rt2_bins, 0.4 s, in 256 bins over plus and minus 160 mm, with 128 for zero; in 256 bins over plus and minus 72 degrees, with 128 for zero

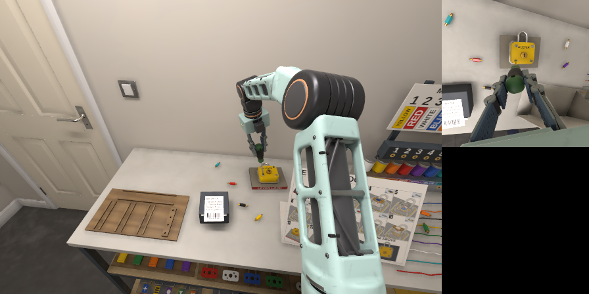R 658 71 240, 11 -23 -97, 42 -87 25, 31. Base. Camera 5 146 773, 77 10 -63, 13 -99 0

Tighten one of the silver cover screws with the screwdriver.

0 140 103 131 145 137 128 255 128 128 128
